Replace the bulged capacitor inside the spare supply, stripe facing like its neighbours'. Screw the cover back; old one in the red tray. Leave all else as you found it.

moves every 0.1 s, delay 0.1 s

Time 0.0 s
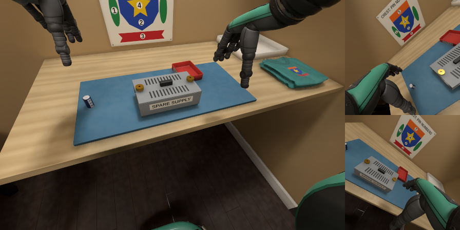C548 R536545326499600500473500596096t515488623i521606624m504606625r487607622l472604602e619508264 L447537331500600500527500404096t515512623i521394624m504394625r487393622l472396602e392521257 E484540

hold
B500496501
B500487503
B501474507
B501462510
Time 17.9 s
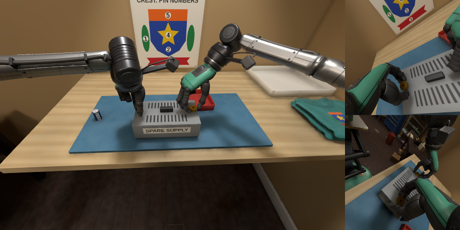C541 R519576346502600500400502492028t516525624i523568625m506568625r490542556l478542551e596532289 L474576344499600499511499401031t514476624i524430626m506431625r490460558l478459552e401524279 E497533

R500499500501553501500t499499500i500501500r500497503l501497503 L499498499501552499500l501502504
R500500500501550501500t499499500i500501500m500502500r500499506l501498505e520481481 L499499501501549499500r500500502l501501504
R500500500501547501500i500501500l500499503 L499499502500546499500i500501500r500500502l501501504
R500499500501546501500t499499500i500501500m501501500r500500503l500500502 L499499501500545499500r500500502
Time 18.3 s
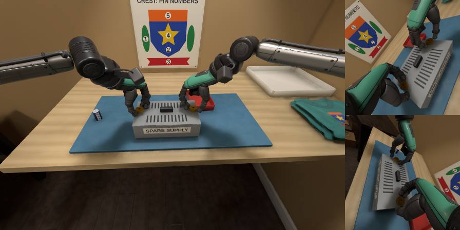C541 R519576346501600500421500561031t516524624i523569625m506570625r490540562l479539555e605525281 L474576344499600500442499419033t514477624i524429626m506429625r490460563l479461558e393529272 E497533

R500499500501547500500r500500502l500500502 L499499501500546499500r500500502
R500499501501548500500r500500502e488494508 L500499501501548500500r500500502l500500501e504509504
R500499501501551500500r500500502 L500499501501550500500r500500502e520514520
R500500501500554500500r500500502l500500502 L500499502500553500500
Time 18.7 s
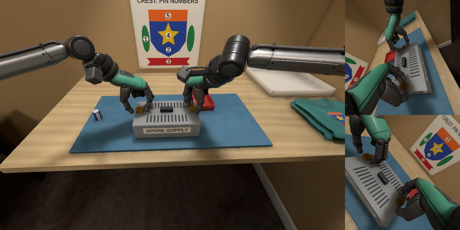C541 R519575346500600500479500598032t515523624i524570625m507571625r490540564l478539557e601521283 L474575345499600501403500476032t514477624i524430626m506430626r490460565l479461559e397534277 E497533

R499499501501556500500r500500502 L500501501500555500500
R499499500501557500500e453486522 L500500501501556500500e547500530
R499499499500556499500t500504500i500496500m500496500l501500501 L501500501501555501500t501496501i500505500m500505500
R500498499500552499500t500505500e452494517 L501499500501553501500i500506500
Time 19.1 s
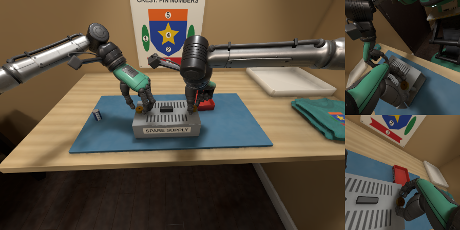C541 R519575346499600501558500582031t515524624i524569625m507570625r490540566l478539559e583516292 L474576345501600500416501554031t514477624i524431626m506430626r490460566l479461560e417537289 E497533

R500500498499541499500i500496500m500496500e463494510 L501500500500542501500t501495500i500506500m500506500
R500500499499519499500t500504500i500496500m500496500 L500499500500519502500t500494500i500501500m500504500
R499499499500496499500t500500499i500501500m499500500e500492497 L499499499500496502500t500495499i499503499m500502499
R500500499500477500500t501505499i500499500m500499500r500500499e518492492 L498500499500476501500t501491497i499506498m500503498r500500497l501499498
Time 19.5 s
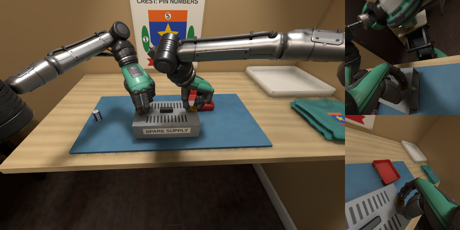C541 R519576346500600500580499560023t515528624i524565625m506565625r490540566l479539559e574513294 L474576345500600500438501578022t515472625i524434626m506436626r490460566l479461560e427535293 E497533

R500500499499463500500t501509498i500497499m500497499r500500497l500500497 L499500499500462501500t502488496i499508498m500505497
R500499500499452500500t500507499i500497499m500497499 L499499500500452500500t502488496m500506498r500500497l501500497e450502478
R501500500499446500500t500508498i500497499m500497499r500500497 L500499499500445500500t502487496i499508497m500507497r500500497l501500497
R502500500499444500500t499509497m500496498r500500497l501501498 L500498499500443499500i498509497
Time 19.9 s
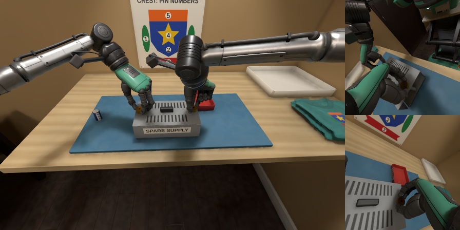C541 R519575346500600499526501597019t517530624i524563624m506565625r490540563l479539557e590514288 L474576345499600500403499523019t514469623i524435625m506436625r490460562l479461556e408537285 E497533

R502500500500444500500t498511497i499497499r500500497l501501498 L500499499500444499500r500500497l500500498e460493470
R502500501500447500500t498512496i499496499m500495498r500500497l501501498 L500499499500447499500t503487496i498508498r500499497l500500498
R502500501500450500500t498513496r500500497l500500498 L501499499500450499500
R502500502499452501500l500500498 L501499499500452499500r500499497l500499498
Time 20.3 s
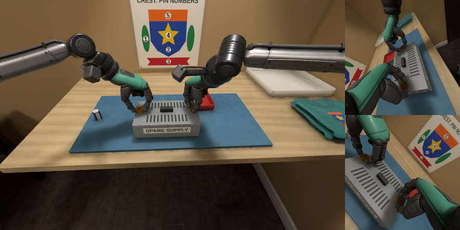C541 R519575346501600500450501587018t518531624i523563624m506565624r490540560l479540554e604521281 L474576345499600500415499447019t514469623i524436625m507436624r490459559l479460554e394533274 E497533

R502500502499454501500t497513496r500501498l500500498 L501500499500454499500e495484493
R501500502499455501500r500501498l500501498e498511505 L501500499500455500500e503489501
R501500502499454501500 L501500499500455500500t504487496r500499499l500499498
R500500502499453501500 L501500500500454500500
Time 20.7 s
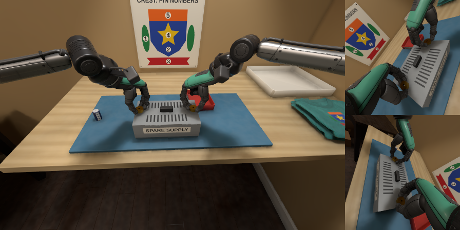C541 R519575346501600500407501537018t518531624i523563624m506564624r491541557l479541552e603527283 L474576345500600500466500406018t514469623i524435625m507436624r490459557l478459552e394529274 E497533

R500500502499450501500t496513496r499501499l500501499e473513522 L501500500500450501500
R499500502499446501500 L501500500499446501500r500499499
R499499502499443501500 L501501500500443501500e541492528
R498499502499443501500r500502499 L500500501500443501500e546493527
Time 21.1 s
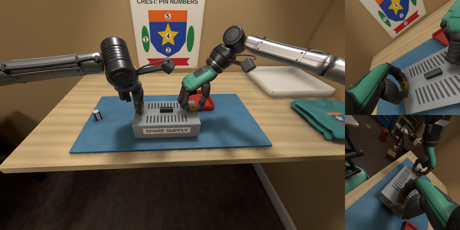C541 R519575346501600501408501461018t518531624i523563625m507565624r490541556l478542551e589532293 L474576345501600500542499409018t514469623i524435625m507436624r490458556l478459551e407525283 E497533

R497499502499447500500 L500500501500447501500e546490522
R497499501499453500500 L500500500500453501500e542480514
R497499500499471500500 L500500500500471501500
R497499500499489500500t495512496i499495498 L500500500500489501500e511493502
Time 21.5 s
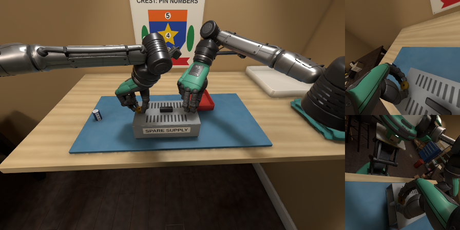C541 R520575346500600500449500414018t517532624i523563625m507565625r490543556l478542551e570532299 L474575344500600500588500452019t515470623i524436625m507436624r490458556l478459551e423519289 E497533

hold
hold
R499500500 Lt504492498i499506498m499503499r499499500
hold
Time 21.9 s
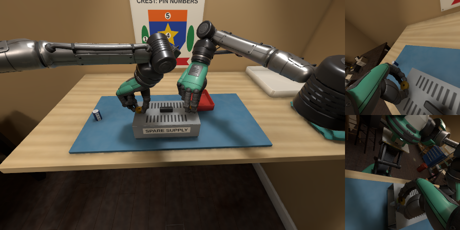C541 R520576347500600500450500413018t516532623i523563624m507566625r490543556l478542551e569532299 L474576345500600500589500454019t515470623i524436625m506436624r490457556l478459551e424519290 E497533

hold
R498499500 Lt502491498
R500500500500500500500
hold
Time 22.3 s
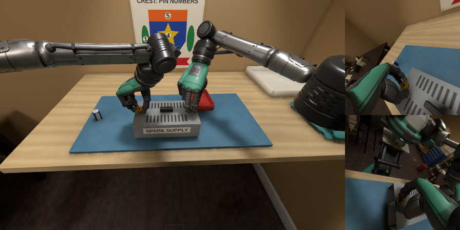C541 R520576347500600501451501413018t515532623i523563624m507566625r490543556l478542551e569532299 L475576344500600500589500454019t516470624i524435625m505437624r489457556l478459551e424519290 E497533

R499500500m499492497
hold
Rt499510497 Lt501492498
R498499500t499505499i500498500m500496499 L499500501500499500500t500496499i500503499m500501500
R496499500499498500500t500499500i500501500m501500500 Lt500501500i500499500m500499500e502497500
R495499500499500500500m501501500 L500501501500501500500e500493498
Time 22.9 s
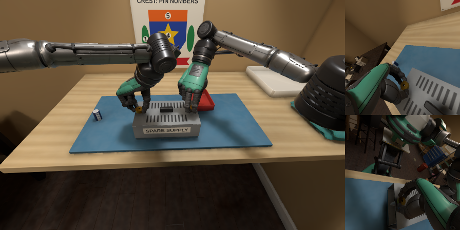C541 R520576347500600501451501413019t515531624i523563624m506566625r490543556l478542551e569532299 L474576345500600500589500454020t515471624i524436625m505436624r489457556l478459551e424518290 E497533

R496499500500505500500t499499500i500502500m500502500 L499501501500505500500t501501500i500498500m500498500e497491498
R498499500500517500500t499499500i500502500m500503500 L499500500500516500500t501502500i500498500m500498500
R500499500500530500500t499499499i500503500m500504500 L499499500500529500500t500503500i500496500m500497500
R500500499500541500500t499499499m500501500e545501487 L500500499500542500500t500503500i500497500
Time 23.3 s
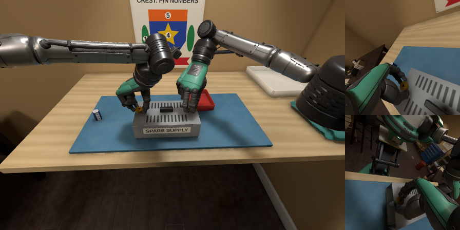C541 R519575347501600500437501422024t515528624i524566624m507569625r490543556l478542551e576532298 L474576345500600500580500440025t516473624i524433625m505434624r489457556l478459551e419516287 E497533

R500500499501550501500 L500499499500550499500
R500500499501555501500t500499500i500499500 L500499499500555499500m500499500
R500499499501557501500e547490472 L500499499500556499500m500498500r500500503l501502503e458511475
R500500499501554501500 L499499499501554499500t499501500i500499500r500502506l501502505
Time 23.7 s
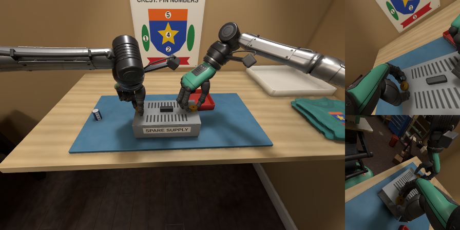C541 R519575346501600500401501485026t514527623i524567624m507569625r490543556l478542551e597530288 L474576345500600499518499402029t516476624i524431625m505432624r489457556l478459551e401519278 E497533

R500499500501550501500t501498500i500501500m500501500r500499502l500499501e526482478 L499498500501550499500m501498501r500501504l500501504
R500501500500548500500t501497501i500502501r500498506l501498505 L499500500501547499500r500502505l500501505
R500500501501546500500e508476487 L500499502501545499500e489511492
R500499501501544501500i500502501r500499504l500499504 L499499502500543499500r500502503l501500504
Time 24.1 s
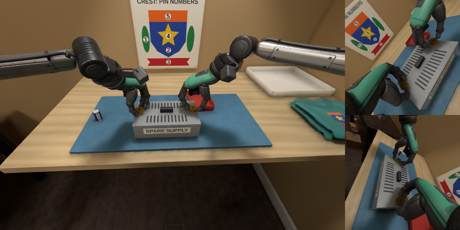C541 R519576347501600500417501556029t515525624i524568625m507570625r490541559l479540553e604522281 L474576345499600500447499415032t515476624i524430625m506430625r490459562l478461557e394525272 E497533

R500499500501545501500r500499504l500500503 L500498501500544499500r500500502l501500502
R500499500501547500500i500501500 L500499501500546499500r500500502e510528514
R499499500501548500500t500499500r500499503 L500500501501548499500
R499499501501552500500i500501500r500500502l500500502 L499501501501551500500
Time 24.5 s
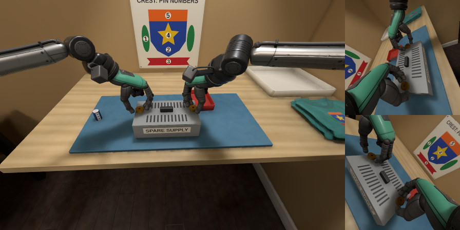C541 R519575346500600500469500595031t515524624i524570625m507570625r490540564l479540557e600515282 L474576345500600499406499466032t515476624i524430625m506430625r490460565l479461560e398534277 E497533

R499499501500555500500 L500499501501555500500
R499499500500557500500 L500500501501557500500e548501531
R500499499500556499500t500504500i500496500m500497500l501499501 L501500501501556501500t500497500i500503500m500504500e554492528
R499499499500553499500t500505500i500495500m500496501 L501499501501552501500t500496500i500504500m500505500
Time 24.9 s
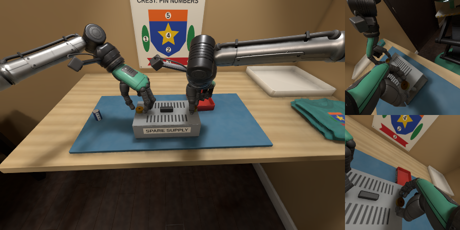C541 R519576347499600500547500588032t515523624i524570626m507570625r490540566l478540559e582511291 L474576345501600500411501545032t515476624i524430625m506430625r490460566l479461560e416536289 E497533

R499500498500543499500i500494500 L500500500500542501500i500504500m500505500
Rt500504500i500495500m500495500 L500500500t500497500i500504500m500505500
R500500499499499500500t501502499i500499499m500499499 L500499500501498502500t500497500i500502500
R500500499499479500500t501507498i500498499m500497498r500500499l500500499e517495494 L499499500500478501500i499499500m500500499e475499493
